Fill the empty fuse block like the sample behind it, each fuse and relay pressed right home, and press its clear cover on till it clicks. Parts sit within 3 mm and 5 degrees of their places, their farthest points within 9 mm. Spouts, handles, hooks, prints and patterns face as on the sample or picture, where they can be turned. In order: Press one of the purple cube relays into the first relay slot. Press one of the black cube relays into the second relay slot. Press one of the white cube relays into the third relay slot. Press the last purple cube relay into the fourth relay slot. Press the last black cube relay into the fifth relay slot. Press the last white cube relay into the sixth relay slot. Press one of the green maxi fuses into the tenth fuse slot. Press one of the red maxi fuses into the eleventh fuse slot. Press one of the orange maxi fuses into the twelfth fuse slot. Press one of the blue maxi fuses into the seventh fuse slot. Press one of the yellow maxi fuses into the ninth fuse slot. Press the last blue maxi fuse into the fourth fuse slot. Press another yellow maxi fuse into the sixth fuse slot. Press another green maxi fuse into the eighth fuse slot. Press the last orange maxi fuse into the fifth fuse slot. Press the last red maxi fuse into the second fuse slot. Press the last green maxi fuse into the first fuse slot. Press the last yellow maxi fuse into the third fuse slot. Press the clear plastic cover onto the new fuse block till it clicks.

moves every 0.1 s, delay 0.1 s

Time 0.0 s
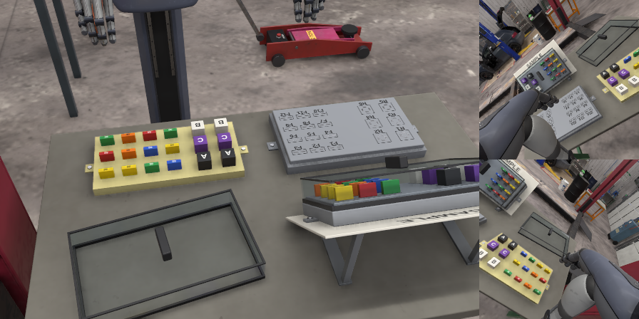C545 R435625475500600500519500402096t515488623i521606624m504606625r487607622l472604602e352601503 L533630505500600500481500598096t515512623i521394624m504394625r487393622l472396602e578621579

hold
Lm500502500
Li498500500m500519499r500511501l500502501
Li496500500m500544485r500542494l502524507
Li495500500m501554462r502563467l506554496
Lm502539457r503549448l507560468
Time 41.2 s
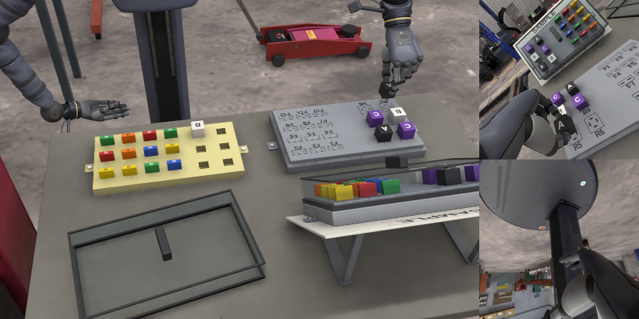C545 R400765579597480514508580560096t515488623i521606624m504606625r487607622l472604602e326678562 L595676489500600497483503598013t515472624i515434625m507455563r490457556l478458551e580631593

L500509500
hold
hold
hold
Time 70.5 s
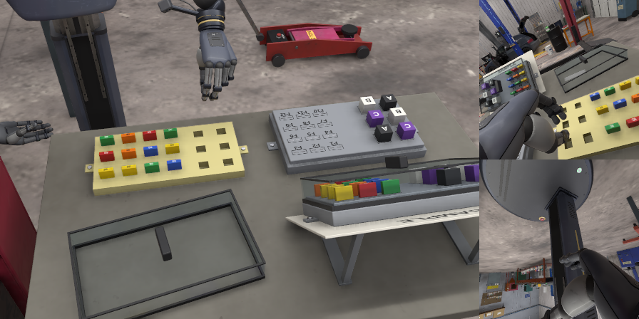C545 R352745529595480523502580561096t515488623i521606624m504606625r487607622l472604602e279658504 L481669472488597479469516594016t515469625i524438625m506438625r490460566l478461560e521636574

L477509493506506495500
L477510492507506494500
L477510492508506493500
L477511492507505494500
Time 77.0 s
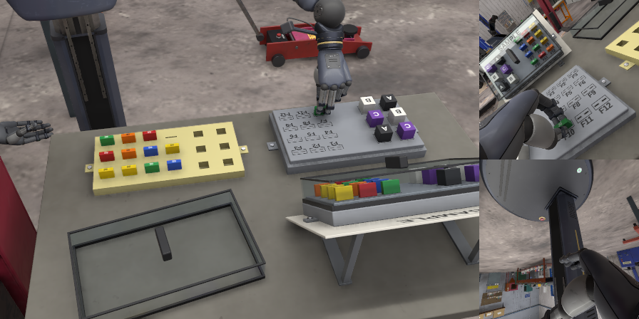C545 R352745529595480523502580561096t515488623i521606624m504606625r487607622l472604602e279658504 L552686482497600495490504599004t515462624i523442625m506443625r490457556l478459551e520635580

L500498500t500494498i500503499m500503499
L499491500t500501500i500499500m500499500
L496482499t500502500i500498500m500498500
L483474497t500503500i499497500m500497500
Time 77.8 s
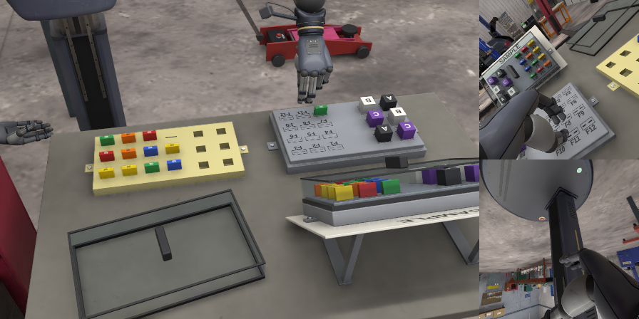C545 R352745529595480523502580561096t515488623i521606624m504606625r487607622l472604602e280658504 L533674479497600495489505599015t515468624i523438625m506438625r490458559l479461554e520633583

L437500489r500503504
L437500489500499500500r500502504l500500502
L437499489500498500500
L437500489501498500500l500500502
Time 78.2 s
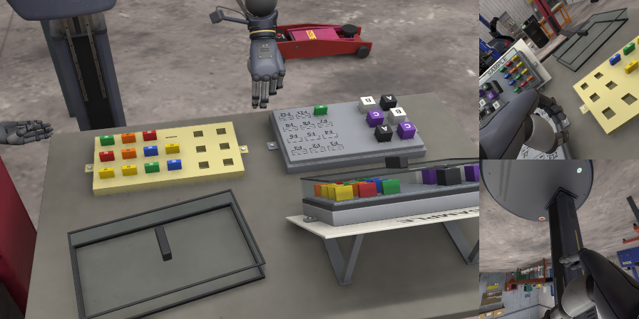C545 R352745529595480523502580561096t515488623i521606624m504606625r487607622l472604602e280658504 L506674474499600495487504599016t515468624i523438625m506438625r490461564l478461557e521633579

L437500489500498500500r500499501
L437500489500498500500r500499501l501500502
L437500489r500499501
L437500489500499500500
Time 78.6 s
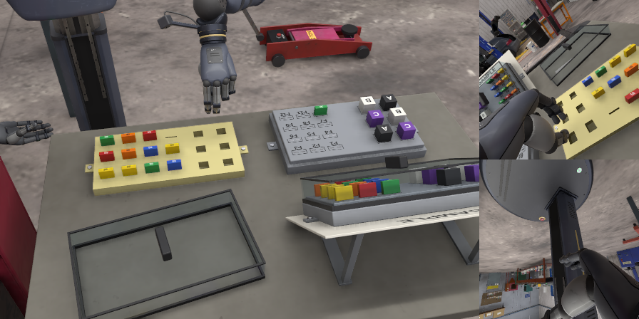C545 R352745529595480523502580561096t515488623i521606624m504606625r487607622l472604602e280658504 L479674469499600496484504599016t515468624i523438625m506438625r490460565l479461559e516650562

L437502489500499500500
L440510490500499500500
L446518491
L464526494
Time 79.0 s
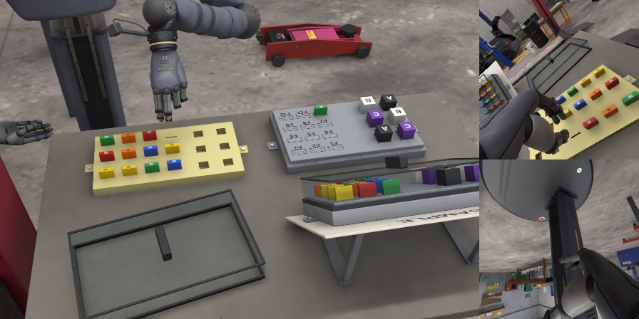C545 R352745529595480523502580561096t515488623i521606624m504606625r487607622l472604602e280658504 L453678464500600496483504598016t515468624i523438625m506438625r490460566l479461559e501666543

L483529498
L496525501
L500517501
L501509500
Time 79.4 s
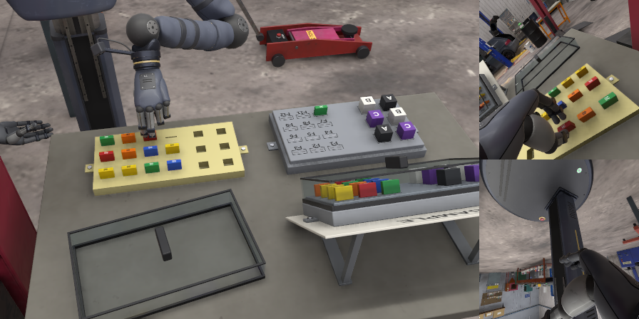C545 R352745529595480523502580560096t515488623i521606624m504606625r487607622l472604602e280658504 L449688464500600496483504598016t515468624i523438625m506438625r490460566l479461559e497670545

hold
hold
hold
hold
hold
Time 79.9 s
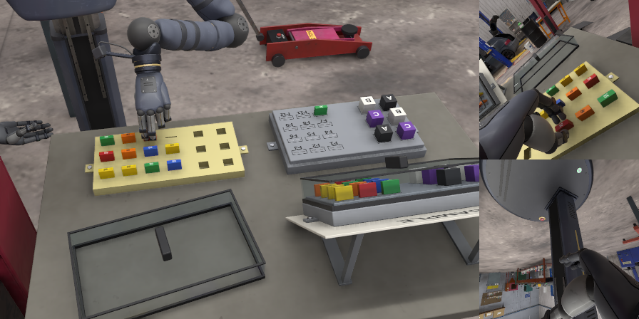C545 R352745529595480523502580561096t515488623i521606624m504606625r487607622l472604602e280658504 L449689464500600496483504598016t515468624i523438625m506438625r490460566l479461559e497670546

L501502500t500496500i501504500m500505500
L501503500
Lt500496500i500504500m500505500
Lt500497500i500504500m500505500
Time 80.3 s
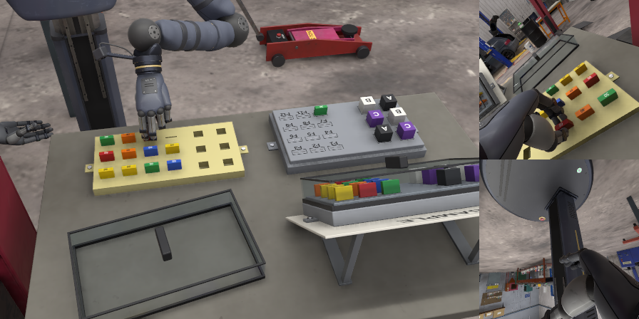C545 R352745529595480523502580561096t515488623i521606624m504606625r487607622l472604602e280658504 L449690464500600496483504598008t515465624i524442625m506442625r490460566l479461559e497670546

Lt500501500i500504500m500501500
Lt500496499i499501500m500502499
L500494500t501486495i498504498m499506497r500500498l500500498
L500487500t502477491i498508496m499510495r500500497
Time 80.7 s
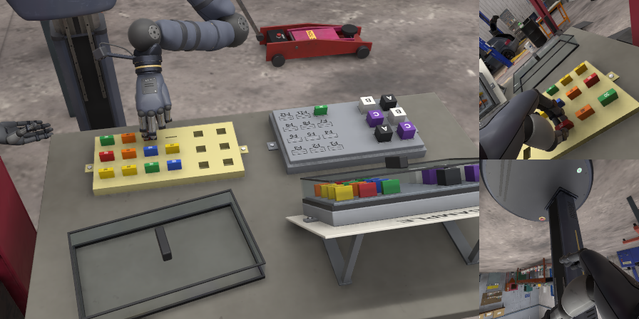C545 R352745529595480523502580561096t515488623i521606624m504606625r487607622l472604602e280658504 L449689464500600496483504598006t515464624i523443625m506443625r490460565l479461559e497670546

L501476500t503477490i498510495m499511494r500500497l501500497
L504469501t503478491i498511495r500500497
L519466503t502479492i498511496r500500497l501499498
L536468506r500500497l500500498
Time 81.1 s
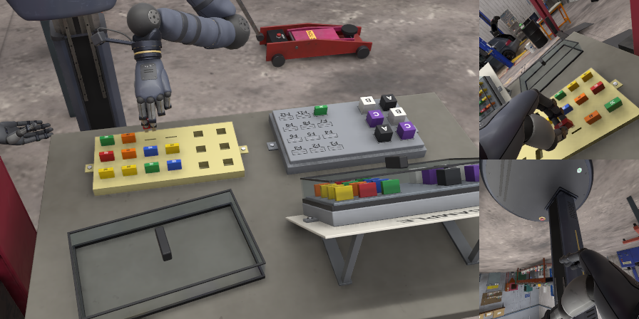C545 R352745529595480523502580561096t515488623i521606624m504606625r487607622l472604602e280658505 L453677464500600496483504598004t515463623i523443625m506444625r490460561l479461556e500667542

L549478509r500500497l500500498
L556490510
L559497511r500499497l500499498
L560499510
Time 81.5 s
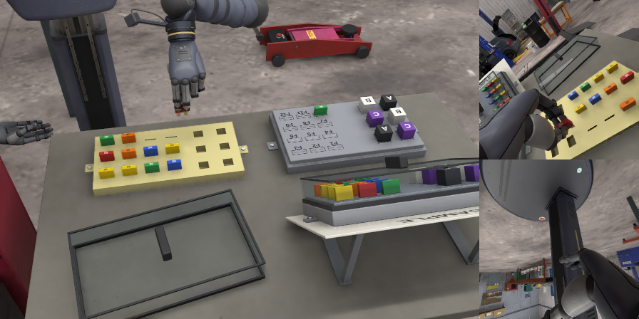C545 R352745529595480523502580561096t515488623i521606624m504606625r487607622l472604602e280658504 L476671469499600496483504598004t515463624i523443625m506444625r490460558l479460553e514654557

L560500510
L559500510r499499499l500499499
L559500510
L560500510500499499500e503476528
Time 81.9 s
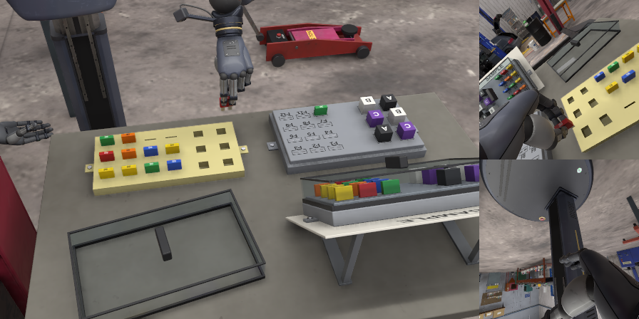C545 R352745529595480523502580561096t515488623i521606624m504606625r487607622l472604602e280658504 L501671473499600496483504599004t515463624i523443625m506444625r490459557l478459552e521636575

L560500510r500498499l500499499e497491521
L559501510e495499515
L559503510e495503510
L557507510
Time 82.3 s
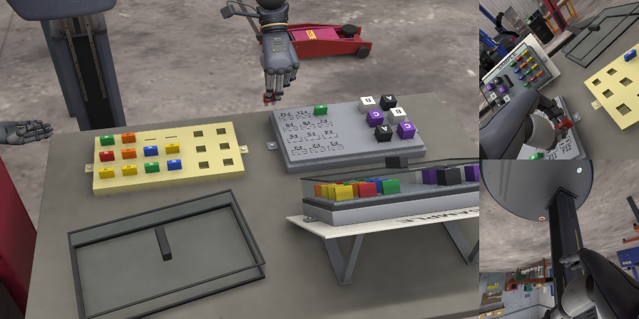C545 R352745529595480523502580561096t515488623i521606624m504606625r487607622l472604602e279658504 L527671477499600496482504598004t515463624i523443625m506444625r490457556l478458551e520634583

L546515508
L533522506
L517521503
L505516501
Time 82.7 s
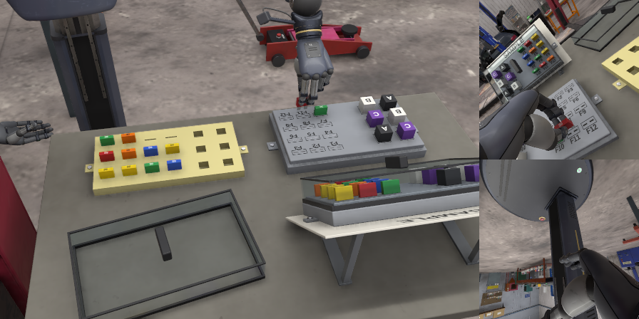C545 R352745529595480523502580561096t515488623i521606624m504606625r487607622l472604602e279658504 L542679480499600496482504598004t515463624i523443625m506444625r490457556l478458551e519636583

L500509500
hold
hold
hold
L501499500499504502500
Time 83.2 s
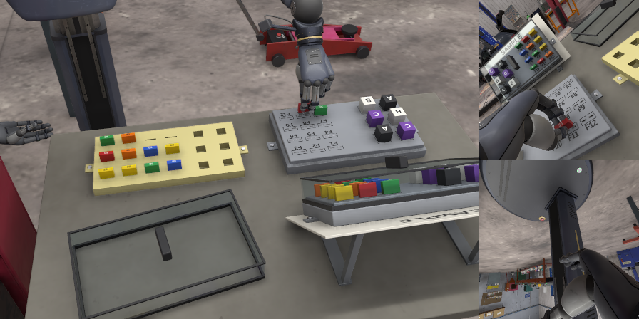C545 R352745529595480523502580561096t515488623i521606624m504606625r487607622l472604602e279658504 L542682480500600496482504598004t515463624i523443625m506444625r490457556l478458551e518637583

L501498499499508504500t501479492
L501499499499506504500
L500502500
L500506501
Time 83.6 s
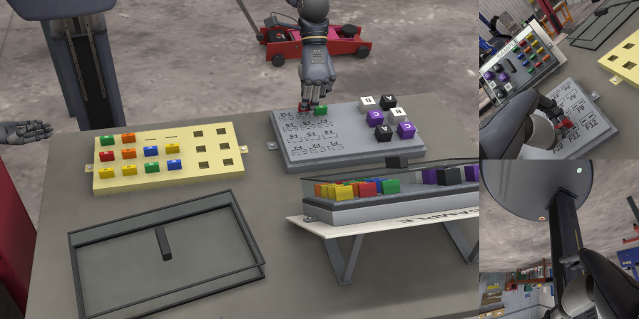C545 R352745529595480523502580561096t515488623i521606624m504606625r487607622l472604602e279658504 L542681480495600495490505599004t515463624i523443625m506444625r490457556l478458551e519637582

L500507500
L500509500
L500511500
L500515500
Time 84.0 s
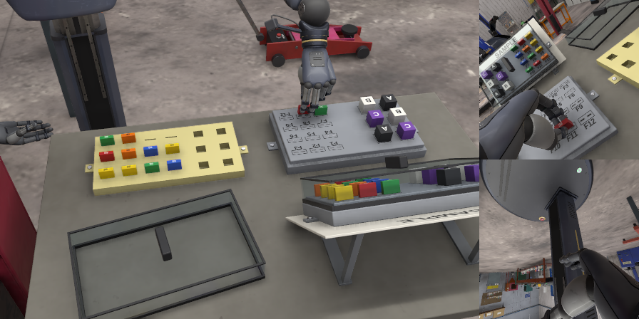C545 R352745529595480523502580560096t515488623i521606624m504606625r487607622l472604602e279658504 L542684480495600494490505599004t515463624i523443625m506444625r490457556l478458551e518638582

L500517500
hold
Lt503478491
L501505500
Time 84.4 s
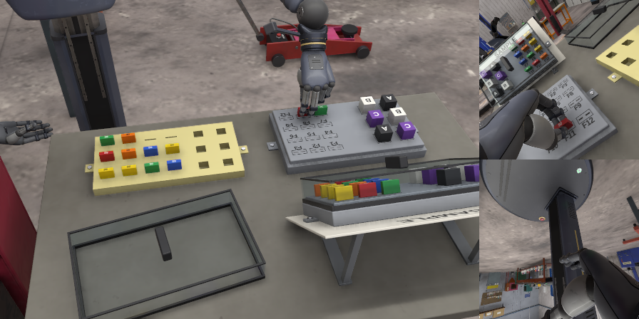C545 R351745530595480523502580560096t515488623i521606624m504606625r487607622l472604602e280658504 L542686480496600494490506599004t515463624i523443625m506444624r490457556l478458551e518639582

L501498501
L501497500
hold
hold
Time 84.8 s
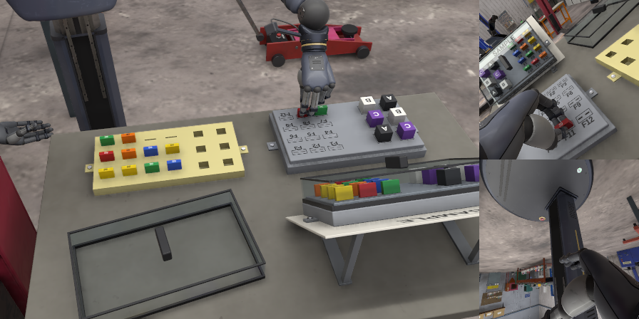C545 R352745529595480523502580561096t515488623i521606624m504606625r487607622l472604602e279658504 L542686480495600495490505599004t515463624i523443625m506444625r490457556l478458551e518638582

L500498500t501489496i499506498m500506498
Lt500501500i500501500m500501500
L500492500t500502500i500499500m500499500
L498484499t500502500i500497500m500497500
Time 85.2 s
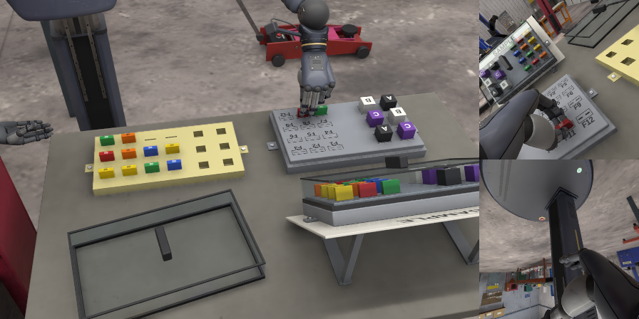C545 R352745529595480523502580561096t515488623i521606624m504606625r487607622l472604602e279658504 L542684480495600495490505599008t515465624i523442625m506443625r490457556l478458551e518638582

L487477496t500502500i500496500m500496500
L474476493t500503500i500497500m500496500r500501502l500501501
L459482489i500498500m500497500r500502504l500502504e505490498
L449490485501499499500r500503505l501503504
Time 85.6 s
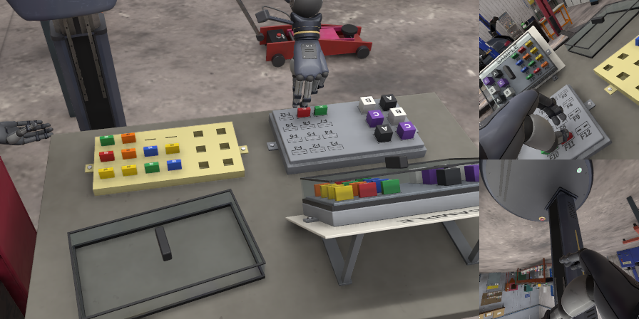C545 R352745529595480523502580561096t515488623i521606624m504606625r487607622l472604602e279658504 L532675477495600494490505599014t515468624i523438625m506439625r490458558l478459552e520634582

L443496483t500501500r500501506l501501505
L442499482500499500500m500499500e505501482
L443500483500499500500r500500504l500500503e500516476
L443500483500498500500
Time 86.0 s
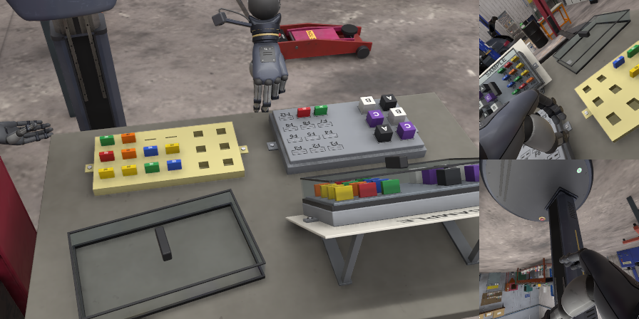C545 R352745529595480523502580561096t515488623i521606624m504606625r487607622l472604602e279658504 L508674470497600496488504599016t515469624i523438625m506437625r490459564l478460558e522635574

L443500482l500500502
L442500482500499499500r500500501
L442500482500499499500
L442499483
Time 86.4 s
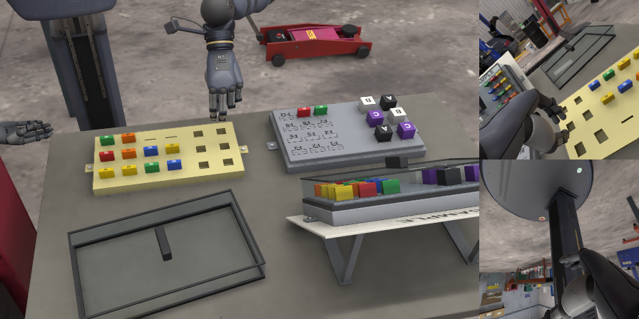C545 R352745529595480523502580561096t515488623i521606624m504606625r487607622l472604602e279658504 L483674462498600496486504599016t515469624i523438625m506437625r490460566l478461559e516651557

L443500483500498500500
L443500483
L443501483500499499500
L444504483501499499500
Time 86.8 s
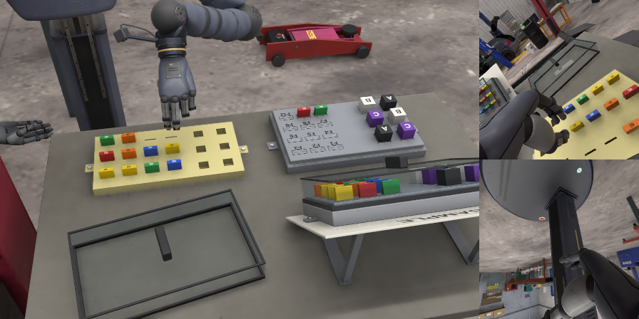C545 R352745529595480523502580561096t515488623i521606624m504606625r487607622l472604602e279658504 L458674454499600496484504599016t515469624i523438625m506437625r490460566l478461559e502664535

L448513484
L456521487
L473526493
L489526498
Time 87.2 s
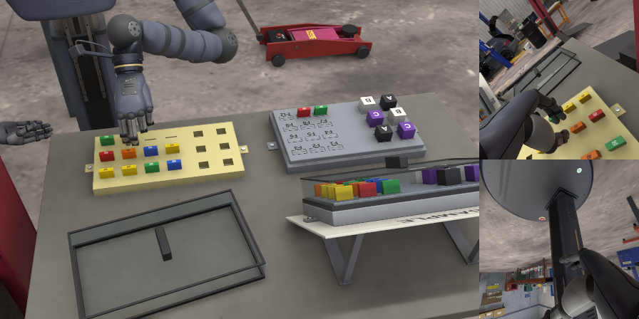C545 R352745529595480523502580561096t515488623i521606624m504606625r487607622l472604602e279658504 L440682448500600497483503599016t515469624i523438625m506437625r490460566l478461559e488670525

L498521500499500500500
L500515500
L500508500
hold
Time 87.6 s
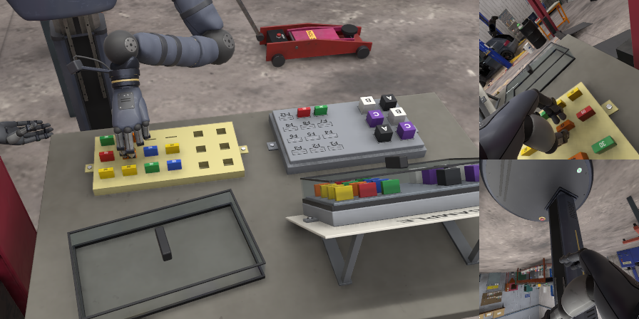C545 R352745529595480523502580561096t515488623i521606624m504606625r487607622l472604602e279658504 L439689448500600496483504598016t515469624i523438625m506437625r490460566l478461559e487672529

hold
hold
hold
L501502500t500496500i500504500m500504500
L501504500i500505500m500505500
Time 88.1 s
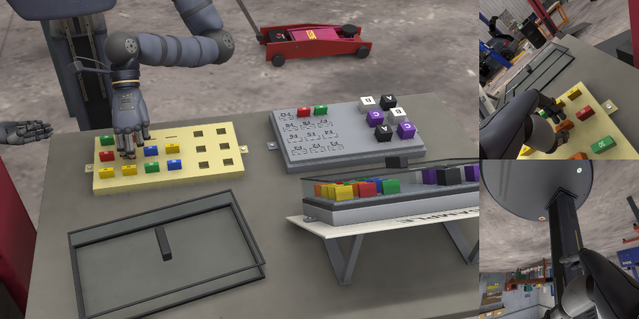C545 R352745529595480523502580561096t515488623i521606624m504606625r487607622l472604602e280658504 L439689448500600496483504598015t515468624i523439625m506438625r490460566l478461559e488672529

Lt500496500i500505500m500505500
Lt500496500i500505500m500505500
Lt500501500i500505500m500505500
L500499500t500496499i500502499m500502499
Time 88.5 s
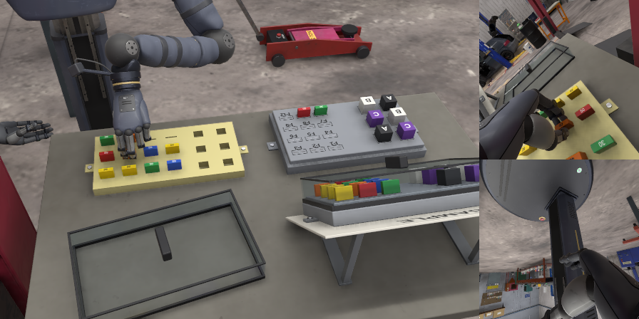C545 R352745529595480523502580561096t515488623i521606624m504606625r487607622l472604602e280658504 L439690448500600496483504598007t515466625i524444626m506444626r490460566l478461559e488672529

L500494501t501485495i499505497m500505497r500500498l501500498
L500486501t502476491i498508496m500508495r500500497
L501476500t503476490i498510495m499510494r500500497l501500497
L505468501i498512495m499511494r500500497
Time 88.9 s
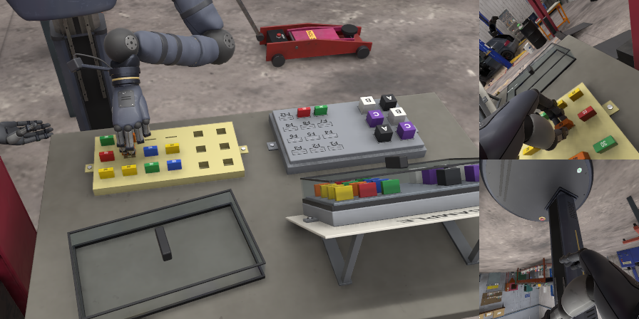C545 R352745529595480523502580561096t515488623i521606624m504606625r487607622l472604602e280658504 L440684449500600496483504598004t515463624i524444625m506444625r490460563l479460557e488671527

L519465506r500500497l501500498
L536468512t502478491r500500497l500500498e528484506
L550479516r500500497l500500498
L557490518
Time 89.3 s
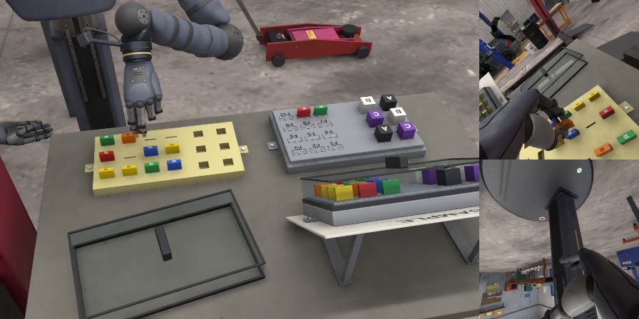C545 R352745529595480523502580561096t515488623i521606624m504606625r487607622l472604602e279658504 L453672453500600496483504598004t516463624i525444625m507444625r490460560l479460554e498665529

L559497519r500499497l500499498
L558500519
L558500519
L559500519r499499499l500499499
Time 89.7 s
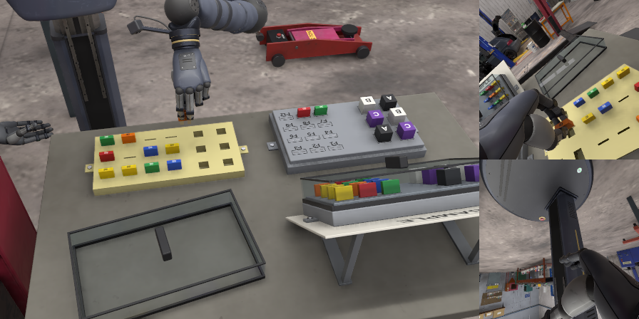C545 R352745529595480523502580561096t515488623i521606624m504606625r487607622l472604602e279658504 L478671461500600496483504598004t516463624i525444625m507444625r490459557l479459552e513655551

L559500518
L559500518
L558500519t503477491r500499499l500499499
L558501519e505471537
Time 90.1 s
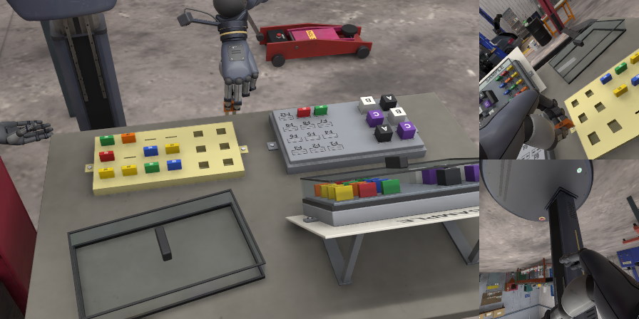C545 R352745529595480523502580561096t515488623i521606624m504606625r487607622l472604602e279658504 L504671469499600496483504598004t516463624i525444625m507444625r490458556l478458551e521638572

L558503518e498486529
L556507518
L546515515
L534522511
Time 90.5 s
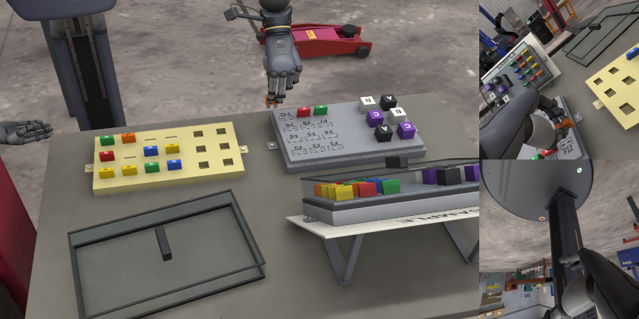C545 R352745529595480523502580561096t515488623i521606624m504606625r487607622l472604602e279658504 L527674477499600495483504598004t516463624i525444625m507444625r490458556l478458551e519636582

L518522505
L506516501
L500509500
hold
